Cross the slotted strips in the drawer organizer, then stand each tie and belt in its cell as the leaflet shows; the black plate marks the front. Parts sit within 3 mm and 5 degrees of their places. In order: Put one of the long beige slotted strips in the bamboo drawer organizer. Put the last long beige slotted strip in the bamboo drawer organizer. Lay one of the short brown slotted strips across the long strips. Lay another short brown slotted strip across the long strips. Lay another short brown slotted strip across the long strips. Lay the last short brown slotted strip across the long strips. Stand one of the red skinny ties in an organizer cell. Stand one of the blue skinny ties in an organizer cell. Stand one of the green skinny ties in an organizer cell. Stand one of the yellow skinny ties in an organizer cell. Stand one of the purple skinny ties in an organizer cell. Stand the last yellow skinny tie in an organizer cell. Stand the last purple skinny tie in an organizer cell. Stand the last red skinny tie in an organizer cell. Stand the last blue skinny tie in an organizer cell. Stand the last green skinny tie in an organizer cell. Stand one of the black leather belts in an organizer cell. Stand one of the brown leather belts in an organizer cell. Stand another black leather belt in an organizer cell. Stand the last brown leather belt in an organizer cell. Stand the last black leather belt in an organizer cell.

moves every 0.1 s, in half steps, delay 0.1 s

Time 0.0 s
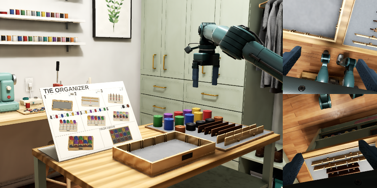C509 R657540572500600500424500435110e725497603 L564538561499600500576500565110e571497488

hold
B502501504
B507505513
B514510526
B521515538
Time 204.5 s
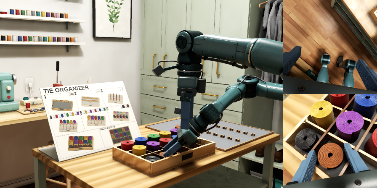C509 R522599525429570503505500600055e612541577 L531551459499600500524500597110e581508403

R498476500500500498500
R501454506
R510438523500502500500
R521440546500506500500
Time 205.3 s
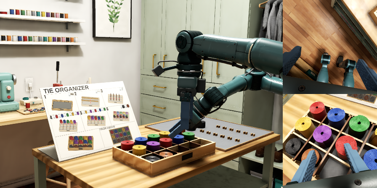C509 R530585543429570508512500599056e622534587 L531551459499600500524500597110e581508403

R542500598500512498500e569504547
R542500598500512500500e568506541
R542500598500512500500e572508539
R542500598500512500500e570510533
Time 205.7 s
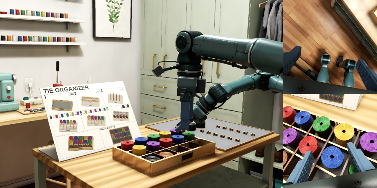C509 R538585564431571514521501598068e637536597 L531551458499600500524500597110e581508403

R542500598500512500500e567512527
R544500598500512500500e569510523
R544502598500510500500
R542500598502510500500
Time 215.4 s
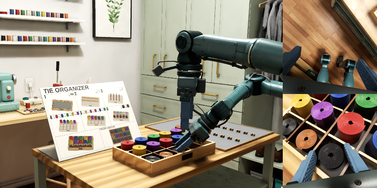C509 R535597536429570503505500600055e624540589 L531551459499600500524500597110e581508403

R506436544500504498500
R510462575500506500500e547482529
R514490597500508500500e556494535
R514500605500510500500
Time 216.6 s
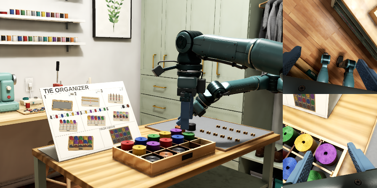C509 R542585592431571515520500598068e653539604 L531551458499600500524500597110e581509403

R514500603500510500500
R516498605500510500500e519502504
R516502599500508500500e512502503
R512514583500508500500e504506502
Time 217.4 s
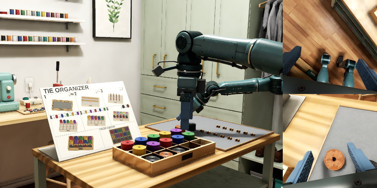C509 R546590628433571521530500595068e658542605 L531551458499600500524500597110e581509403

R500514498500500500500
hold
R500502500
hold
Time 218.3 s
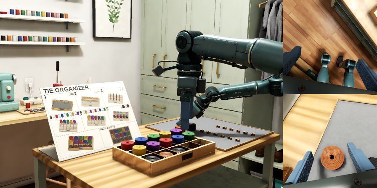C509 R547596628433571522531500595068e657544606 L531551459499600500524500597110e581508403

hold
R500506500
hold
R500500500500500500478
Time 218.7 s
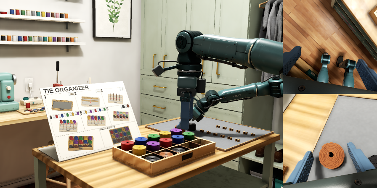C509 R547600628433571522531500595068e657545606 L531551459499600500524500597110e581508403

hold
hold
hold
hold
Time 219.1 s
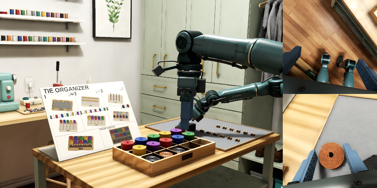C509 R547600628433571522531500595051e657545606 L531551459499600500524500597110e581509403

hold
R500500500500500500495
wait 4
R500480500
R500456498
R499430490
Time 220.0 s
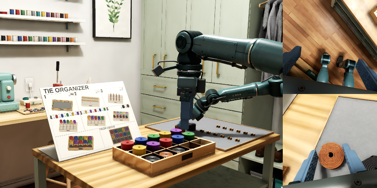C509 R547597628433571522531500595050e657545606 L531551459499600500524500597110e581509403

R500418478500498500500
R501434448500494500500
R500460418500492500500e506480499
R498482402500492500500
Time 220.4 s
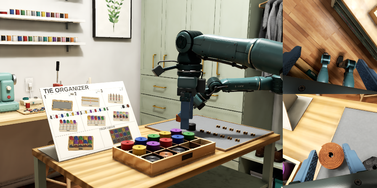C509 R547583620432571520528500596050e660541606 L531551459499600500524500597110e581508403

R498494396500490500500
R499500394500490500500
R500502396500490500500
R500500396498490500500
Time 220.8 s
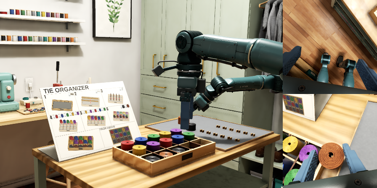C509 R547581597431571516521499598050e659539605 L531551459499600500524500597110e581509403

R500500396498490500500e477488494
R500500396500490500500e469484491
R500500396500488500500e465486489
R500500396500488500500
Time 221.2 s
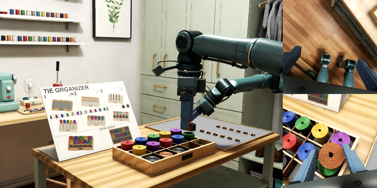C509 R548581574430570510514500599050e654537604 L531551459499600500524500597110e581508403

R500500396500490500500
R500504403500492500500
R500512418500492500500e456490480
R501524448498494500500
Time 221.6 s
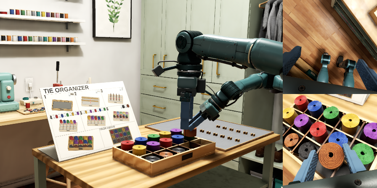C509 R548582553429571505507500600050e644535601 L531551458499600500524500597110e580508403

R500530476
R501528494500498500500
R500518500
hold
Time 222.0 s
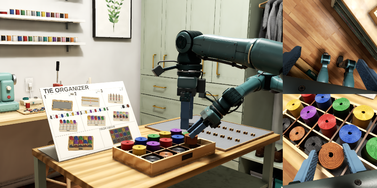C509 R548588548429571503505500600050e640536599 L531551459499600500524500597110e581508403

hold
R500500500
hold
R500502500
R500514502
R498530502
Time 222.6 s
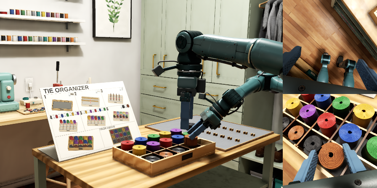C509 R548589548429570503505500600050e640537599 L531551459499600500524500597110e581508403

R498542502
R500542502
R502532500
R500520500
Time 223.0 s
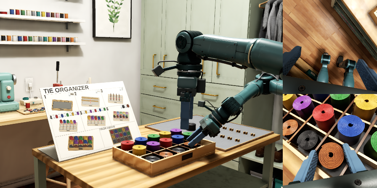C509 R548597548429571503505500600050e639541599 L531551459499600500524500597110e581508403

R500510500
hold
R500502500500502498500
hold
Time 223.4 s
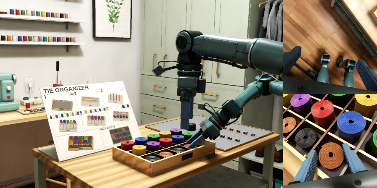C509 R548599548429570503505500600050e639542599 L531551458499600500524500597110e581508403

hold
R500502500500500500510
R500502500500500500505
hold
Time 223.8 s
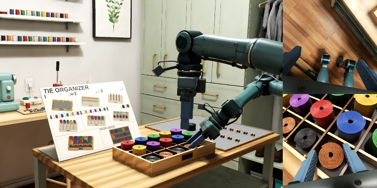C509 R548599548429571504505500600053e638542599 L531551459499600500524500597110e581508403

hold
hold
R498490500e500486498
R498470500
R501444510
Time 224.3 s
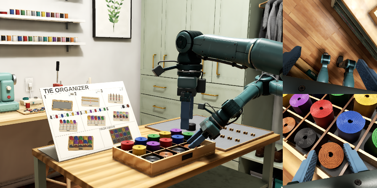C509 R548598548430571504505500600055e638541599 L531551459499600500524500597110e581509403

R505428528500504500500
R510442555500508500500
R513474585500512500500e554496521
R516496603500514500500e560506522
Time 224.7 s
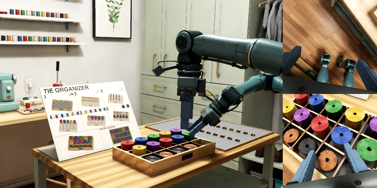C509 R549586555430571506508500600055e644536601 L531551458499600500524500597110e581509403

R517500607500514500512e558512518
R517502607500514500500e558514516
R517500607500514500500
R519500607500514500500
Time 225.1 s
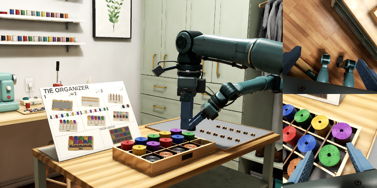C509 R552585574430571512517500599065e657539605 L531551458499600500524500597110e580508403

R518500605500514500500
R518502605500514500500
R516500605502514500500
R516500605502516500500
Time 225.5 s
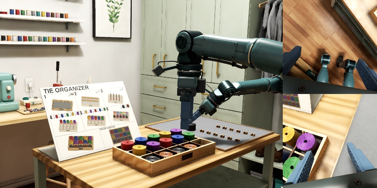C509 R556585601432571520529501596067e667542607 L531551458499600500524500597110e580508403

R519500607500516500500
R519500607500514500500e512496499
R518500605500514500500
R515502595500514500500
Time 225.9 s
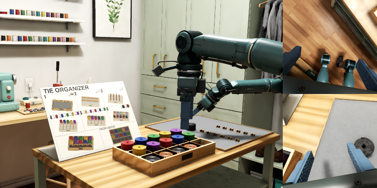C509 R559585624435571527539500592067e671543607 L531551458499600500524500597110e581509403

R514516581500512500500
R510528555502508500500
R505536528
R501532508
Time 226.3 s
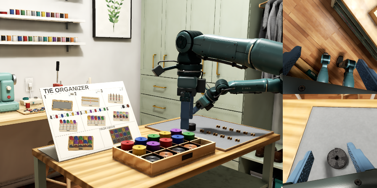C509 R562588641437571533547500589067e670543607 L531551459499600500524500597110e581509403

R500522502
R500512500
hold
hold
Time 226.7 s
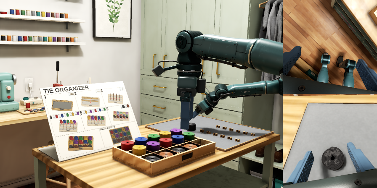C509 R562593642438571533547500588067e669544607 L531551459499600500524500597110e581509403

hold
hold
R500514498
R502526498
R502530498
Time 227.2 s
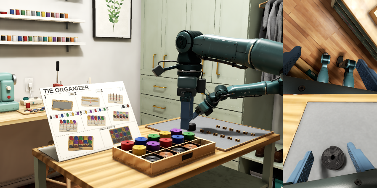C509 R562594642438571533547500588067e669544607 L531551458499600500524500597110e581509403

R502524500
R500514500
hold
hold
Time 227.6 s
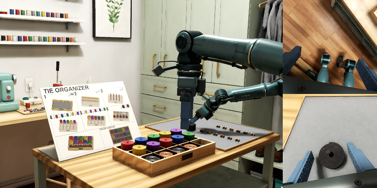C509 R562600642438571533547500588067e669545607 L531551459499600500524500597110e581509403

R500500500500500500479
hold
hold
hold
hold
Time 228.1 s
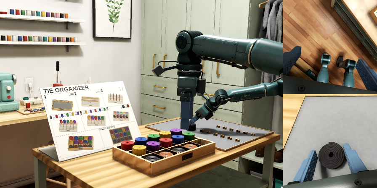C509 R562600642438571533547500588051e669546607 L531551459499600500524500597110e581509403

hold
R500500500500500500495
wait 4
R500478500
R500456498
R499430490500498500500
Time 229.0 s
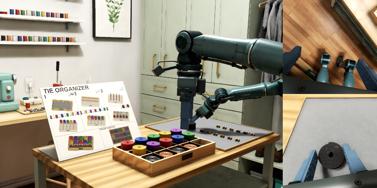C509 R562598642438571533547500588051e669545607 L531551459499600500524500597110e581509403

R500418476500496500500
R498434444498492500500
R495462414500488500500
R496484400500484500500e514492499
